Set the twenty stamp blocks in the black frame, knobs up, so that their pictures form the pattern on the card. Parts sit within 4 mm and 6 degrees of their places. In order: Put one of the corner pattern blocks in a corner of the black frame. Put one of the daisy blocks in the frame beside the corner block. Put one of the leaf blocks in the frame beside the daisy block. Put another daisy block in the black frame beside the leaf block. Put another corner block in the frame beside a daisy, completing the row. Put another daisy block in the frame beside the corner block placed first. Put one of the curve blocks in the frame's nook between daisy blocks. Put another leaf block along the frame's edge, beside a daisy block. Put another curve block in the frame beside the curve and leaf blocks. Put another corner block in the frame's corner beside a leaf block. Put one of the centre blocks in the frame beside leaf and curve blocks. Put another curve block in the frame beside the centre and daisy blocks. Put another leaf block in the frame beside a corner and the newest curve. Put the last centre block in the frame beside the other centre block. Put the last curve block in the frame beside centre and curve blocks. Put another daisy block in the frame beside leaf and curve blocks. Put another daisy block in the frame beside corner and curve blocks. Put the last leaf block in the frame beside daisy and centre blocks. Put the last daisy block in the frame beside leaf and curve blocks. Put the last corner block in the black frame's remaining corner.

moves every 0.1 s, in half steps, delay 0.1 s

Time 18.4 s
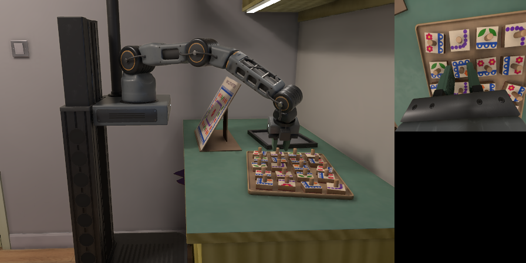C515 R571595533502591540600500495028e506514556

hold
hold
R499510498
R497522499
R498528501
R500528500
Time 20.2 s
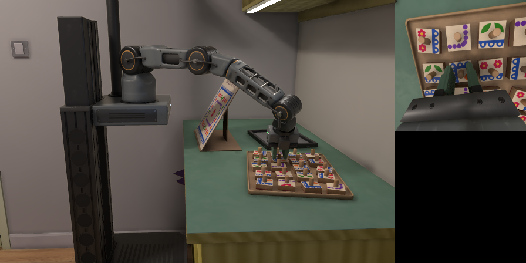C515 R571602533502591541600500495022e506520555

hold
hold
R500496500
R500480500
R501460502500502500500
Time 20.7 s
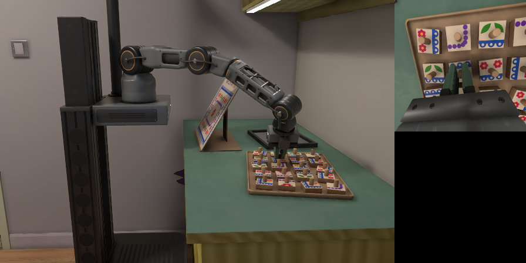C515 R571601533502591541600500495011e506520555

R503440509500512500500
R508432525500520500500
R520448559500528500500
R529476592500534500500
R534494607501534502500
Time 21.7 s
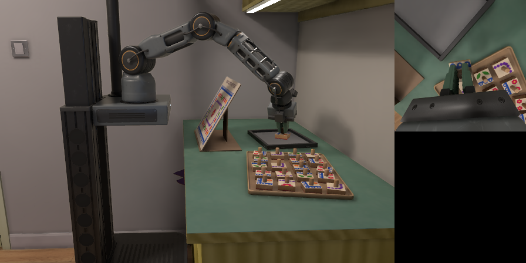C515 R583587569520591535586500450011e508490574

R536498606500536500500
R533500605502536499500
R531500604502534499500
R533498603500534500500
R533498605500534500500
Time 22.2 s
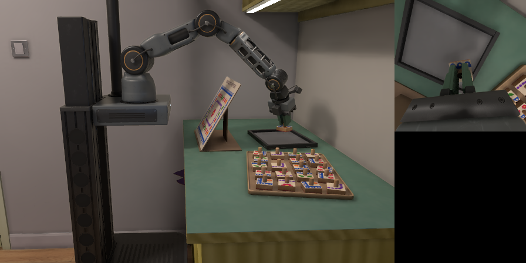C515 R592587598530591527565501424011e511488591

R534500607500536500500
R533500605500536500500
R532500601500536500500
R529502592502536499500
R526506576502536499500
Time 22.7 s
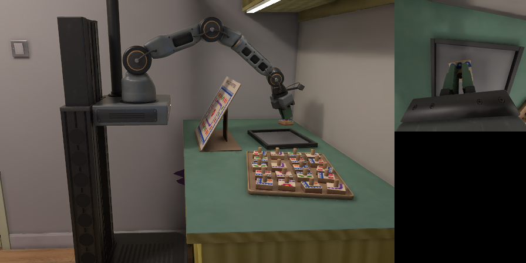C515 R601587627537592515537500407011e513494609

R518510553500530500500
R512512534500520500500
R506510517502510499500
R502508506
hold
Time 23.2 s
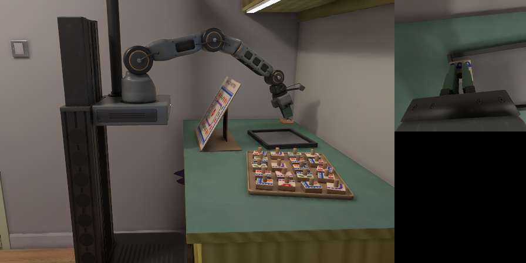C515 R606589640540592507516500401011e514502618

hold
hold
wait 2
R502506499
R504512499
R502520499497502499500
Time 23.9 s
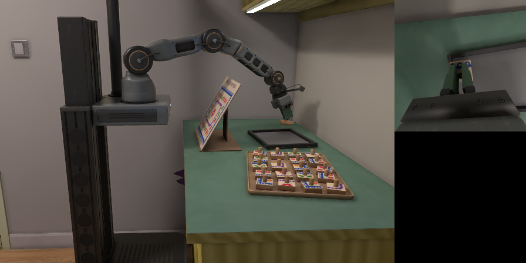C515 R606590640540591507515501401011e514503618

R500526500
R500532500500500500500
R502532499
R499528498
R500520500
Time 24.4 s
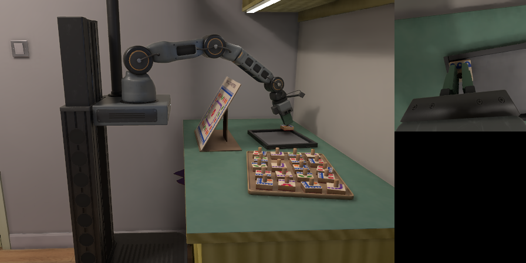C515 R606598640540591506515500401011e515509618

R504514505
R507508508
R504504507
R503504503
hold
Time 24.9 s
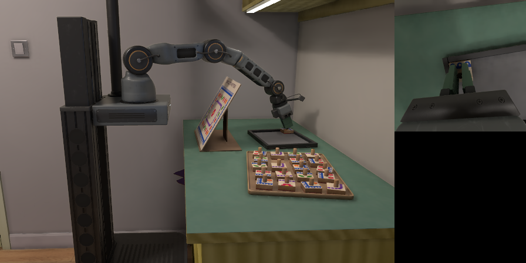C515 R606601641539592506515500401011e516514619

hold
R503506503500500500517
hold
hold
hold
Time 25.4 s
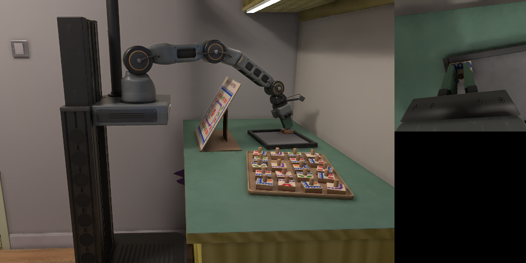C515 R607602641540592506515500401021e516514619

R499498498
hold
R500490500
R500472500
R497458486499506498500
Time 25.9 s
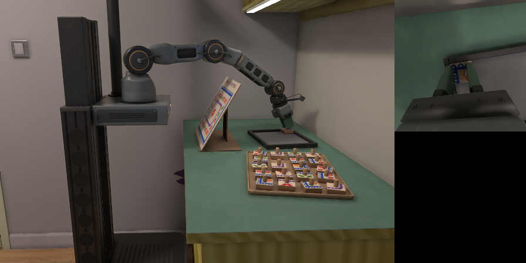C515 R607600641540592506515500401028e516514619

R494452462500516500500
R490464434500526500500
R486482410500534500500
R484496396500536500500
R483498392500536500500
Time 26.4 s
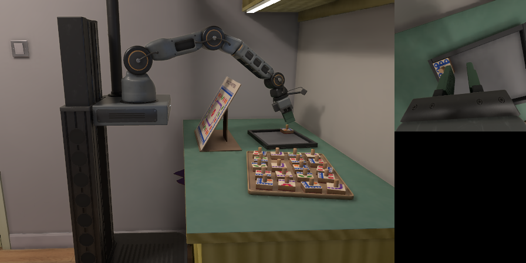C515 R604592625541591497493500400028e514500614

R482500390500536500500
R483502392500536500500
R483500394498536501500
R481500393498538501500
R481500393500538500500
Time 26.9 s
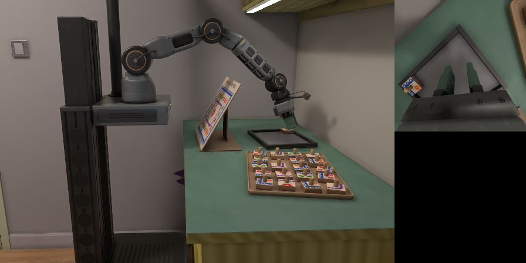C515 R599592595537591483460500409028e514494602

R481500393500536500500
R481500393500536500500
R481500393500538500500
R481500393498536501500
R481500393498536501500
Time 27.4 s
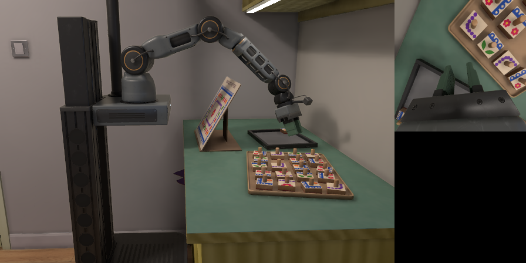C515 R594592565529591472430500428028e513493590

R481500393500536500500
R481500394500536500500
R481502399500538500500
R483506413500538500500
R486510433498532501500
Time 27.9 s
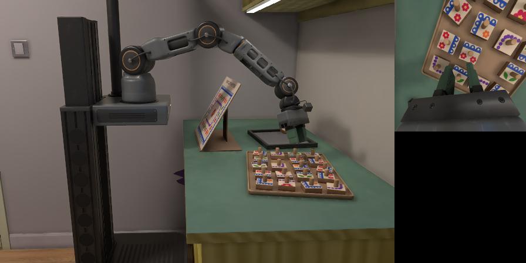C515 R589592537518592464410500457028e512498577

R492514456498524501500
R495514474500514500500
R499512490500506500500
R499506498
hold
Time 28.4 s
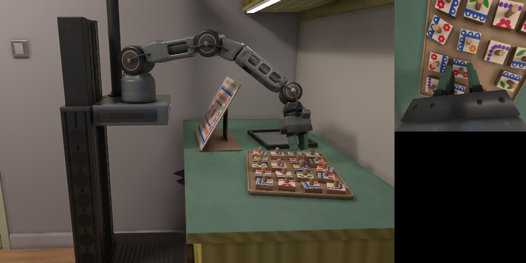C515 R587596528511591461404500472028e513506572

hold
R500510500
R499520498
R499526498
R502524499
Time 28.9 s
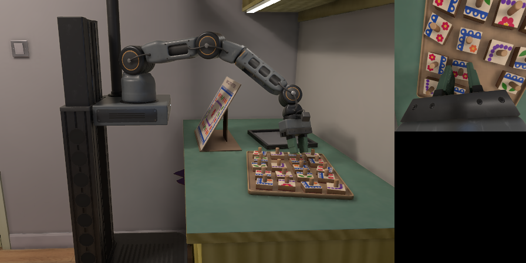C515 R587598528511591461404500472028e513508572

R502518499502500499500
R500512500
R500506500
hold
hold
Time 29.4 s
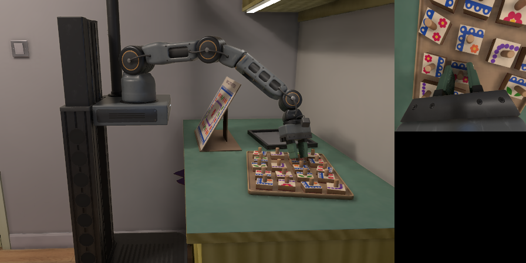C515 R587602528511592462404500472028e513511572

hold
R500498500500500500472
hold
hold
hold
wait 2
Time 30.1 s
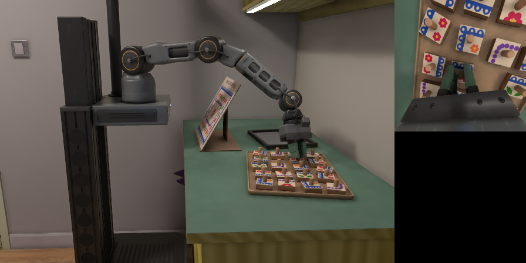C515 R587602528511592462404500472014e513511572

hold
hold
R500490500
R500472500
R500450506500494500500
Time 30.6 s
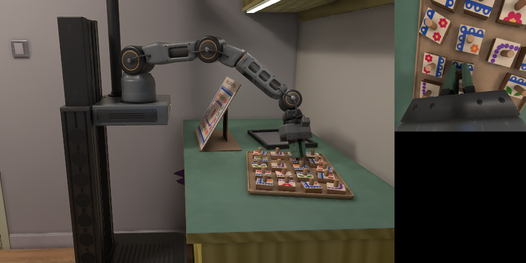C515 R587601528511592462404500472011e513511572

R503434516500486500500
R510440541500474500500
R518464578501462502500
R524488604498454501500
R526498609500448500500
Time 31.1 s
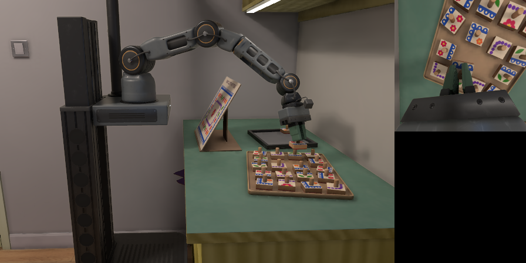C515 R589588537518592465411500454011e511496576

R525500612500444500500
R524498610500442500500
R524500614502442499500
R525500612502444499500
R524502610500442500500
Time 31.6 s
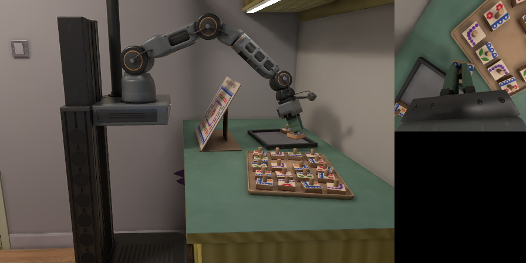C515 R596587568534591478446500416011e512490589

R523500612501442502500
R522500615501442502500
R521500613502442499500
R523500612502442499500
R523500611500442500500
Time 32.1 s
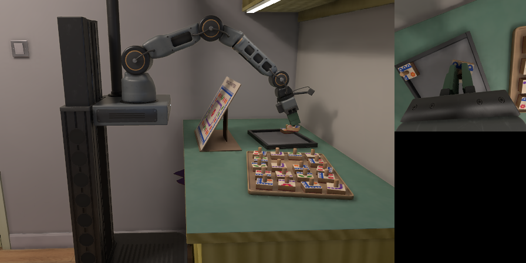C515 R602588599540592499498500400011e513492599

R518502604500448500500
R516504592502456499500
R514508571502466499500
R510514549500476500500
R505512528500486500500
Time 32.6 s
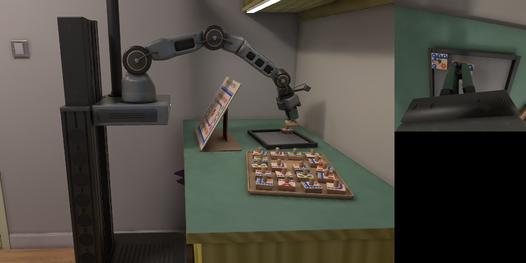C515 R607589625536592517541500409011e516501608

R502510512
R501504502500498500500
hold
hold
hold
